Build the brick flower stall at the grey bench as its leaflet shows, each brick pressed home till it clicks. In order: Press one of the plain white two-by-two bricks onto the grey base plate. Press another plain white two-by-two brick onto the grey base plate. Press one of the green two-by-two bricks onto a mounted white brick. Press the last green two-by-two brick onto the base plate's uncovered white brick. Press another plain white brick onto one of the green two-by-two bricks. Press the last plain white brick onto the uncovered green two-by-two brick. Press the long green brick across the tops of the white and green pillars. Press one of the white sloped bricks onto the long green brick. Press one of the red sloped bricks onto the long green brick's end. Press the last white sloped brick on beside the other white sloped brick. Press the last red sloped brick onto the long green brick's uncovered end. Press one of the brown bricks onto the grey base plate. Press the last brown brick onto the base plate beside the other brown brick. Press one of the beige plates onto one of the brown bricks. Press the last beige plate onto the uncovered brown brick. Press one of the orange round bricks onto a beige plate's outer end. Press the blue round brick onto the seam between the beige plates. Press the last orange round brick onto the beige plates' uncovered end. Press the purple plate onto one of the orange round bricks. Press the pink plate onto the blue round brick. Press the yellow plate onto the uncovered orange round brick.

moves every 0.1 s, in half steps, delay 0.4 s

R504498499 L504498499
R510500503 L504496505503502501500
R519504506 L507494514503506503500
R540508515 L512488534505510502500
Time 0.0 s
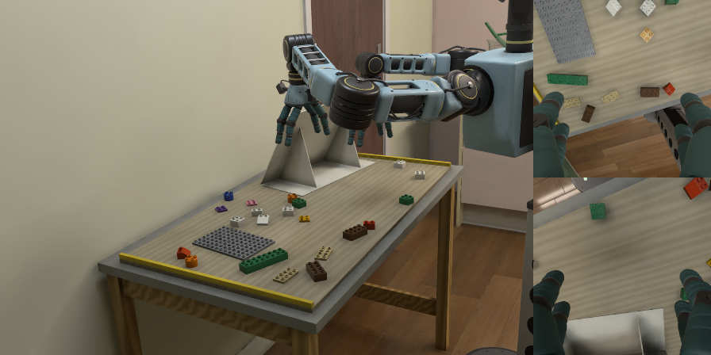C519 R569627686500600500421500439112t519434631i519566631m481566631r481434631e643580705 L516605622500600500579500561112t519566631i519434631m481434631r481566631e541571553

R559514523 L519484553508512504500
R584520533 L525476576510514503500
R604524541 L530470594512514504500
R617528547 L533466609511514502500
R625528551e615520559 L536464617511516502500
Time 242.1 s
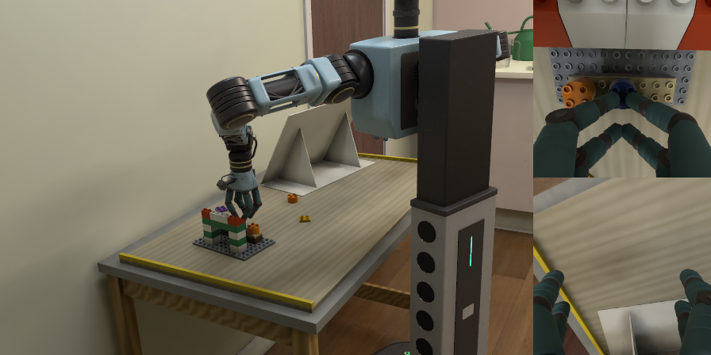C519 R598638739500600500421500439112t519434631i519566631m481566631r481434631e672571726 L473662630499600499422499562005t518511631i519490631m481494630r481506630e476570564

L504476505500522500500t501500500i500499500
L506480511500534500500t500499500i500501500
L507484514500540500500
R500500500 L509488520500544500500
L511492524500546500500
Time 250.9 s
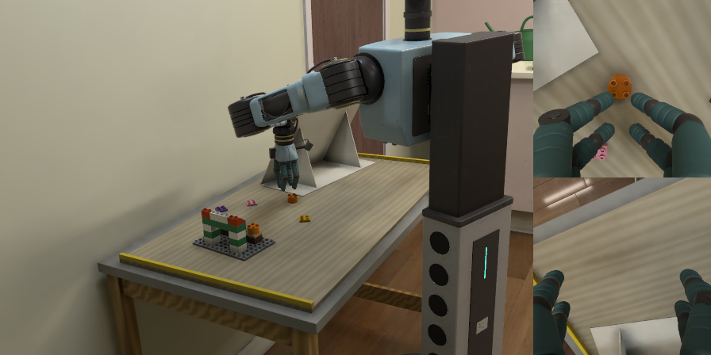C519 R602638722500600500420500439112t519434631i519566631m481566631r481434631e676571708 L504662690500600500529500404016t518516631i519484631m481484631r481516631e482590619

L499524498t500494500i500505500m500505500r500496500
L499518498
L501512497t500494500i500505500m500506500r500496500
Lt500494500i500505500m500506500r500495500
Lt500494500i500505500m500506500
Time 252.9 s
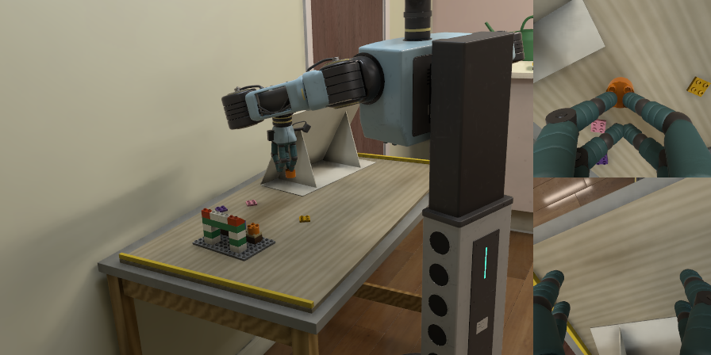C519 R602638722500600500420500439112t519434631i519566631m481566631r481434631e676571708 L503646689500600501538501407004t518508632i519487632m481496630r481507630e479584616

L495490468500454500500r500492496
L493494464500454500500
L493496462500454500500
L490498461500452500500
L489502459500452500500
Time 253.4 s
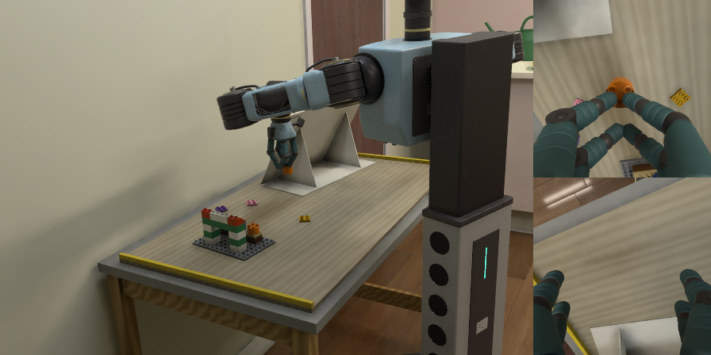C519 R602638722500600500420500439112t519434631i519566631m481566631r481434631e676571708 L502643684499600500567500426004t518508632i519487632m481496630r481507630e476583612

L491504458500452500500
L491506458499454498500
L491506458500454500500
L491506458500454500500
L491506458500454500500
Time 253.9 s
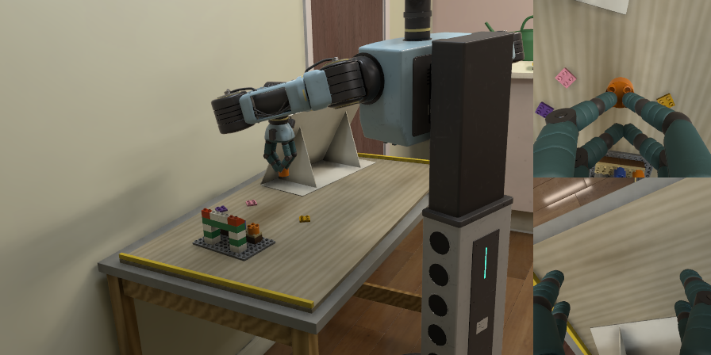C519 R602638722500600500420500439112t519434631i519566631m481566631r481434631e676571708 L500642676499600500588501453004t518508632i519487632m481496630r481507630e474583605

L491506458500452500500
L489506459500452500500
L488506460499452498500
L486506460499454498500
L486508460498454501500
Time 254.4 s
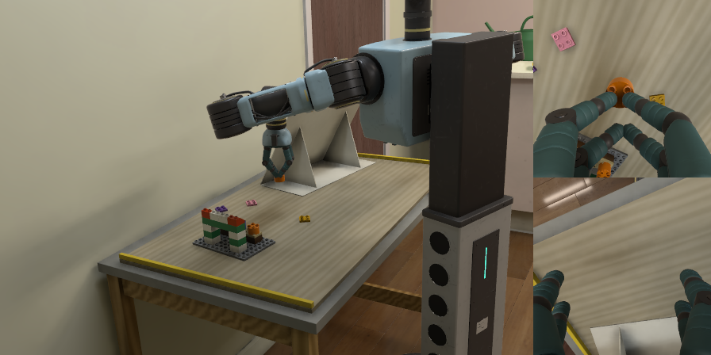C519 R602638722500600500420500439112t519434631i519566631m481566631r481434631e676571708 L498644667499600500599501486004t518508632i519487632m481496630r481507630e472584596

L485508463498454501500
L483506464498454501500
L479506465500452500500
L479506465500452500500
L475508466500452500500
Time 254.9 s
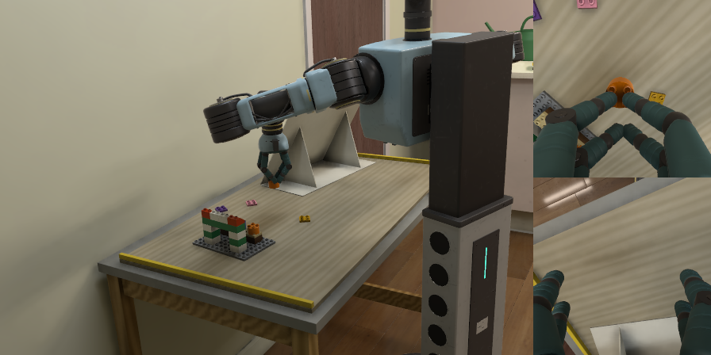C519 R602638722500600500420500439112t519434631i519566631m481566631r481434631e676571708 L495645659500600500598500521004t518508632i519487632m481496630r481507630e471584588

L475508466500454500500
L474508469500454500500
L473506472500454500500
L470506475500454500500
L468506475500454500500
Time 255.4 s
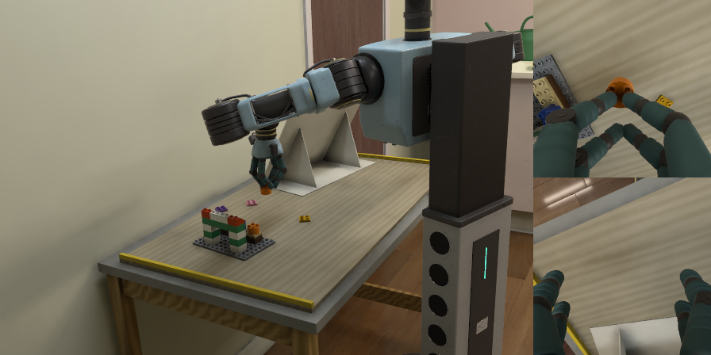C519 R602638722500600500420500439112t519434631i519566631m481566631r481434631e676571708 L490647652500600500584500554004t518508632i519487632m481496630r481507630e471583580

L467508478500452500500
L467506478501452502500
L465506479499452503500
L465506481499454503500
L464506483500454500500
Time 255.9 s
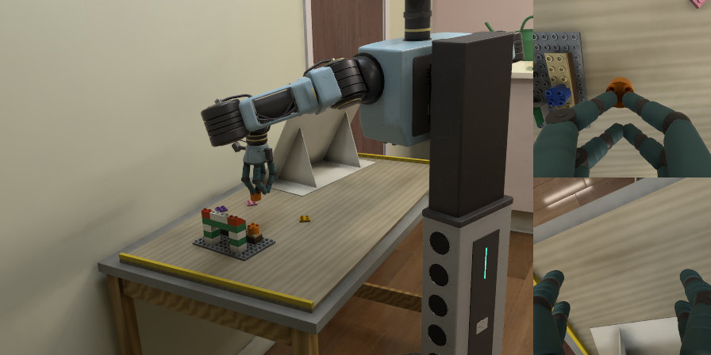C519 R602638722500600500420500439112t519434631i519566631m481566631r481434631e676571708 L484649647500600500561500579004t518508632i519487632m481496630r481507630e471582573

L464508483500454500500
L464508483500452500500
L466508482500452500500
L469508484501454502500
L471508485501454502500
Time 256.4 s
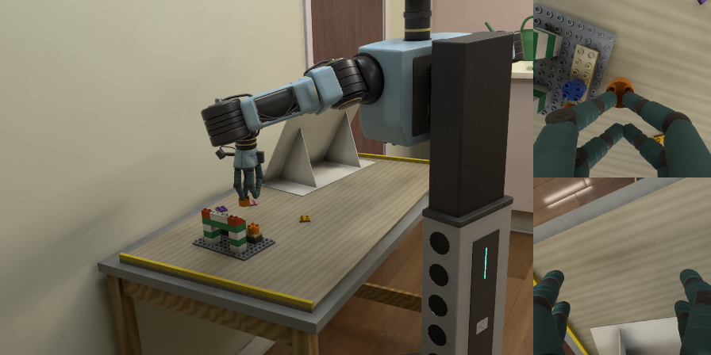C519 R602638722500600500420500439112t519434631i519566631m481566631r481434631e676571708 L476650643500600500530500595004t518508632i519487632m481496630r481507630e472581568

L474510486501454502500
L474510488500452500500
L477510489500452500500
L480512490500452500500
L484512491500454500500
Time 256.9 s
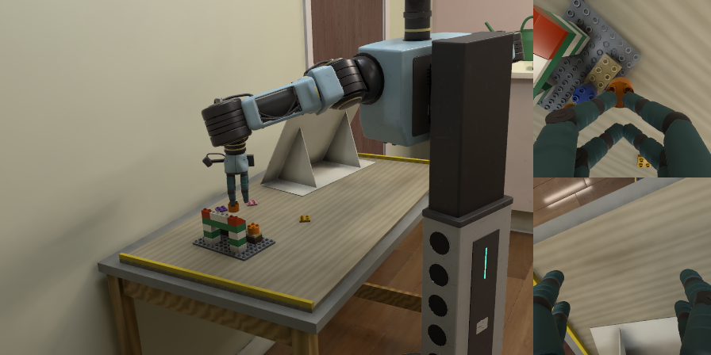C519 R602638722500600500420500439112t519434631i519566631m481566631r481434631e676571708 L469652640500600500495500600004t518508632i519487632m481496630r481507630e473580565

L487512492501454502500
L492512495501454502500
L494512496500454500500
L499512496500452500500e498496505
L499510498500454500500e498496505
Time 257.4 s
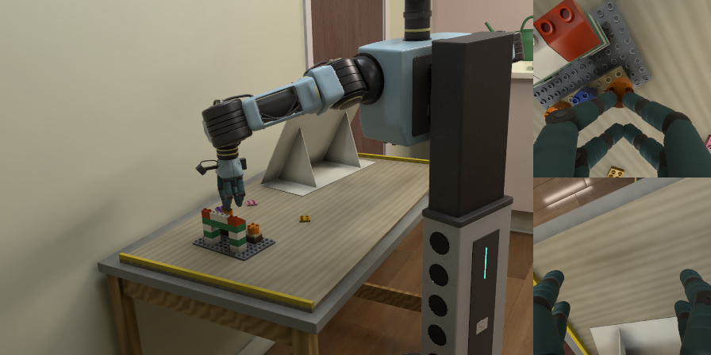C519 R602638722500600500420500439112t519434631i519566631m481566631r481434631e676571708 L464655638501600500461501592004t518508632i519487632m481496630r481507630e473580565

L501508497500458500500e499500503
L502504499500464500500
L502502499500476500500
hold
hold
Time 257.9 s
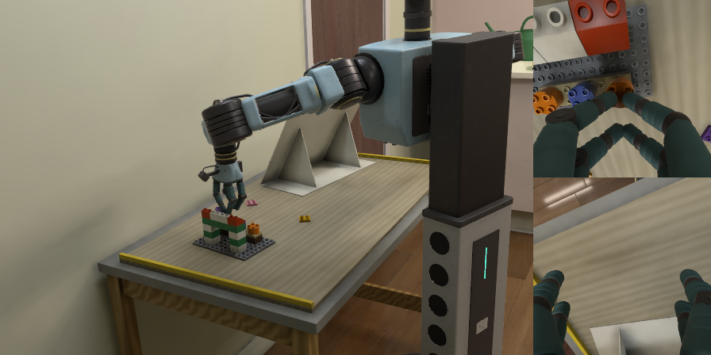C519 R602638722500600500420500439112t519434631i519566631m481566631r481434631e676571708 L463658637500600500432500573004t518508632i519487632m481496630r481507630e473580565

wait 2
L500502500
L499506503500498500500
L501512502
L504516501
L503514501
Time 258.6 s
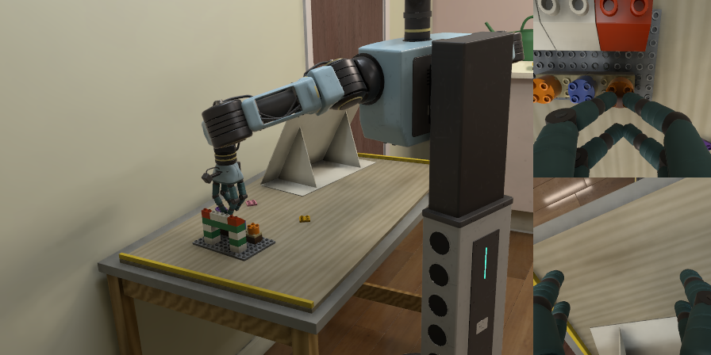C519 R602638722500600500420500439112t519434631i519566631m481566631r481434631e676571708 L463658637500600500422501563004t518508632i519487632m481496630r481507630e473581565

L498508501
L496506499t500490496i500516493m500510495r500490496
L497504497t500489495i500519492m500512494r500488495
L501502496t500488494i500521490m500514492r500486493
L504502494t500487494i500523489m500516491r500484492
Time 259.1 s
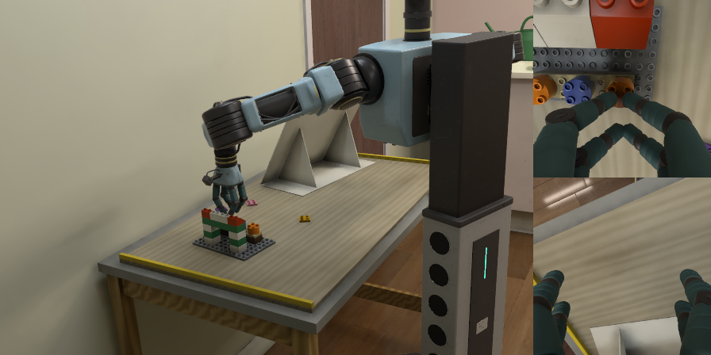C519 R602638722500600500420500439112t519434631i519566631m481566631r481434631e676571708 L463660638500600500422501562004t518508632i519487632m481496630r481507630e473582566

L502508495t500485493i500525488m500518490r500482491
L503516497t500485492i500526487m500519489r500481490
L503522497
L502524495
L502526495
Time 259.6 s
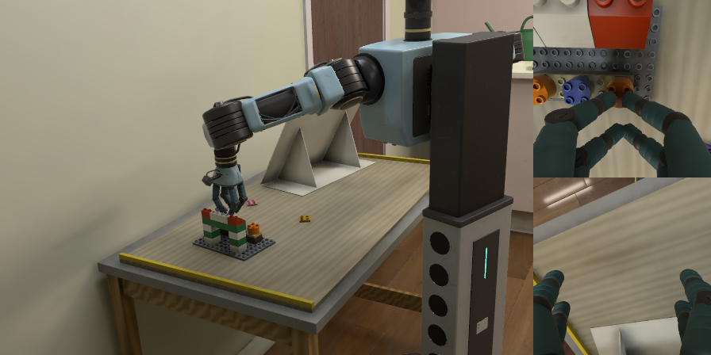C519 R602638722500600500420500439112t519434631i519566631m481566631r481434631e676571708 L463660638500600499422501562004t518507631i519487632m481496630r481507630e473582566

L503526497
L503526497
hold
hold
L502526495
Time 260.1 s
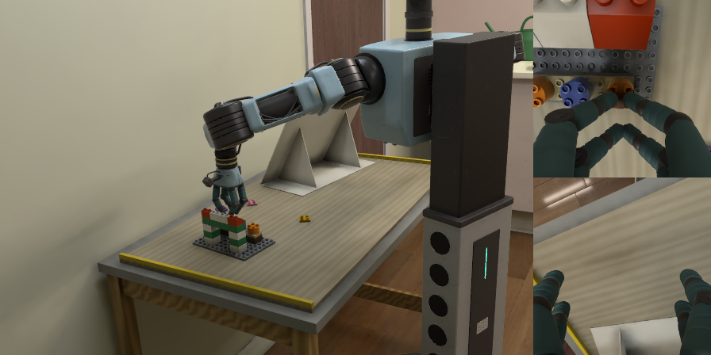C519 R602638722500600500420500439112t519434631i519566631m481566631r481434631e676571708 L463661638499600499422500562004t518509631i519488632m481496630r481506630e473582567

L502526495503500497500
hold
L503524497i500524488r500482490
L501516497t500488495i500517492m500512493r500488494
L499508498t500499498i500505497m500499498r500500498
L499504498t500506500i500497500m500489501r500508501
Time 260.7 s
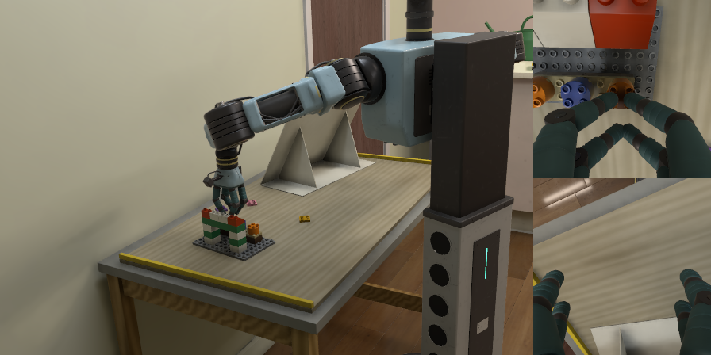C519 R602638722500600500420500439112t519434631i519566631m481566631r481434631e676571708 L463661638498600499422499562005t518509631i519488631m481496630r481506630e473583567

L499498498t500507500i500496500m500489501r500509501
L499486498t500508501i500495501
L501476502502502499500t500506501i500495501
L500468517502508499500t500501500
L496468537500514500500i500499500
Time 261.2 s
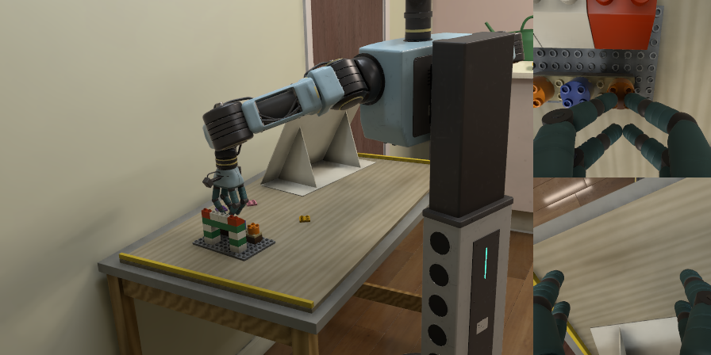C519 R602638722500600500420500439112t519434631i519566631m481566631r481434631e676571708 L463662638500600499422500562007t518511630i519487630m481491630r481510630e473582566

L491480569500522500500i500501500
L486492597500526500500
L483504619500528500500
L484510631501530502500
L483514636501530502500
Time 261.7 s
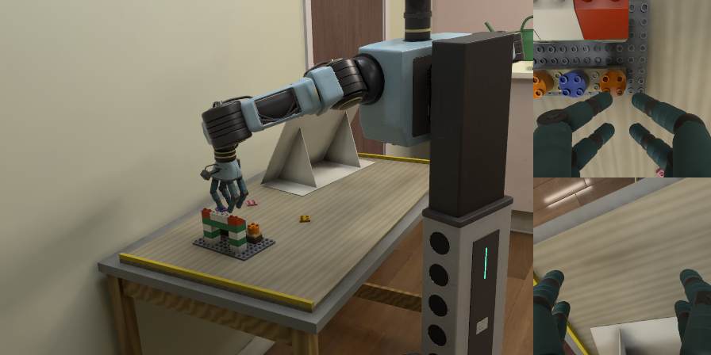C519 R602638722500600500420500439112t519434631i519566631m481566631r481434631e676571708 L462656642500600500425500566018t518517631i519483631m481484631r481516631e472582567

L484516631503530501500
L485522618503530503500
L489528598503530503500
L491532565501528504500
L495532534501524504500
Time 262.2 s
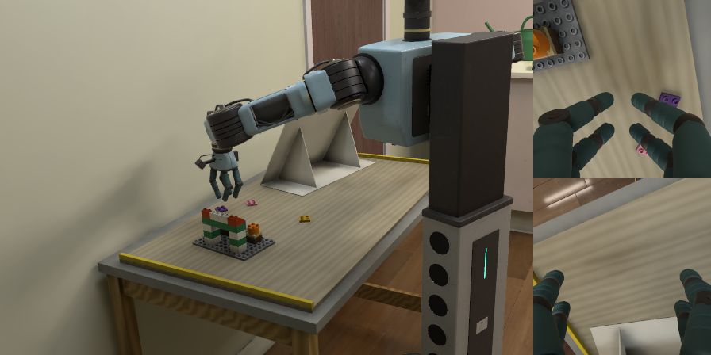C519 R602638722500600500420500439112t519434631i519566631m481566631r481434631e676571708 L458658668501600499441501581016t518517631i519484631m481484631r481516631e472588591

L498522513
L499512503503508501500
hold
hold
hold
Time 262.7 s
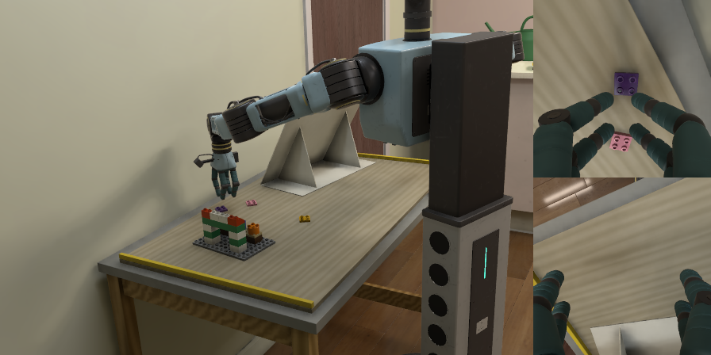C519 R602638722500600500420500439112t519434631i519566631m481566631r481434631e676571708 L456664685500600499458501591016t518517631i519484631m481484631r481516631e480591613

L499508498
L499516498
L497524499
L497528499
L499528498
L499524498t500495500i500505500m500505500r500495500
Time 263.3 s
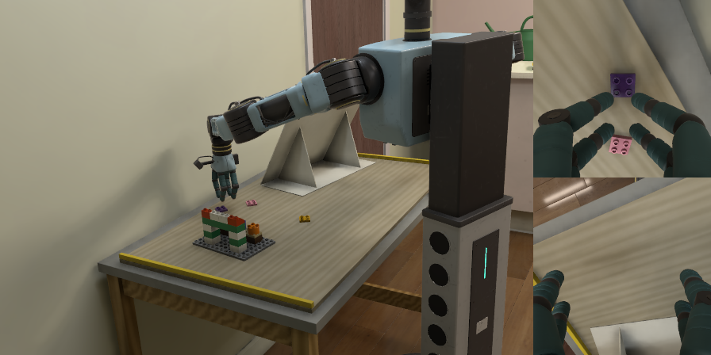C519 R602638722500600500420500439112t519434631i519566631m481566631r481434631e676571708 L456666685500600500460500592016t518517631i519484631m481484631r481516631e480592614

L501516497
L501510497t500495500i500505500m500505500r500495500
Lt500495500i500505500m500505500r500495500
L501502497t500495500i500505500m500505500r500495500
Lt500495500i500501500m500505500r500495500
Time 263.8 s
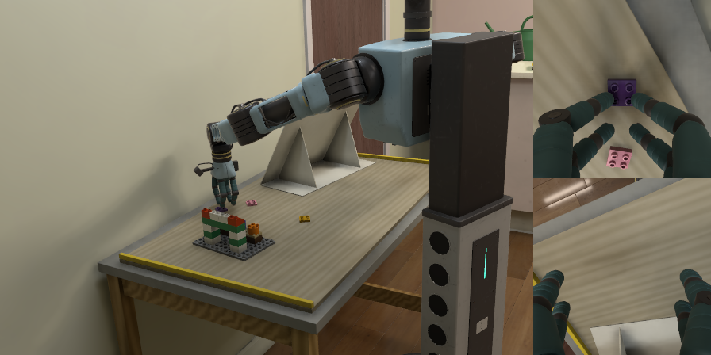C519 R602638722500600500420500439112t519434631i519566631m481566631r481434631e676571708 L456671685500600500460500592014t518515631i519485631m481485631r481515631e482594616

L501500497t500500499m500505500r500495500
L501492497t500494497i500510496m500507497r500494497
L501480496500498500500t500489495i500518492m500514493r500487493
L502462489500494500500t500485493i500523488m500519488r500481488
L504446475500488500500m500518489r500482489
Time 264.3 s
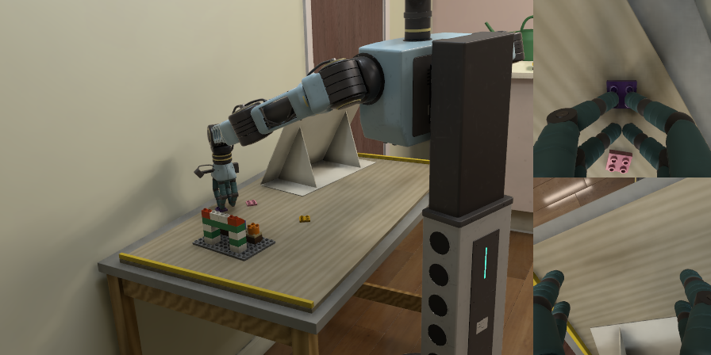C519 R602638722500600500420500439112t519434631i519566631m481566631r481434631e676571708 L456672685500600500460500592005t518510632i519489632m481492631r481508631e483594617

L510438450500482500500
L513440423500478500500
L516450398499476498500
L518458385499474498500
L520466378499474498500
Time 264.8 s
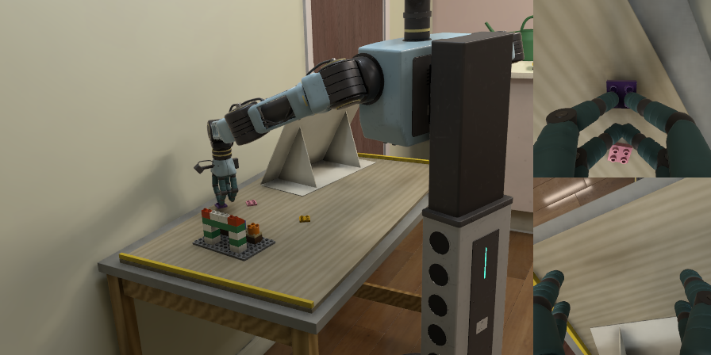C519 R602638722500600500420500439112t519434631i519566631m481566631r481434631e676571708 L456667684500600500457500590005t519510631i519489632m481495630r481505630e480593613

L522472377499476498500
L522476377499476498500
L522480384499476498500
L518490398497474497500
L514502416497474497500
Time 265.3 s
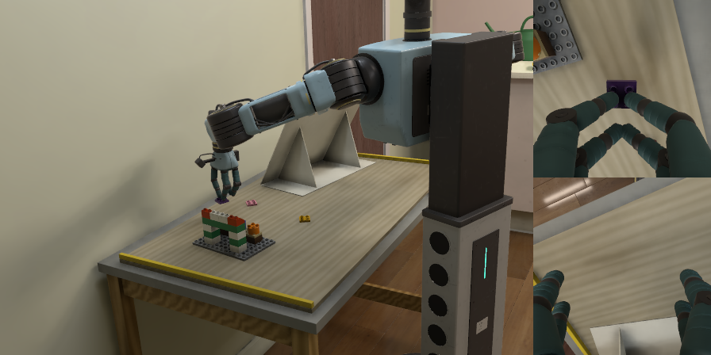C519 R602638722500600500420500439112t519434631i519566631m481566631r481434631e676571708 L459657664499600501442499582005t519510631i519489632m481495630r481505630e472588589

L509514443499478498500
L506520468499482498500
L503516486499488498500
hold
hold
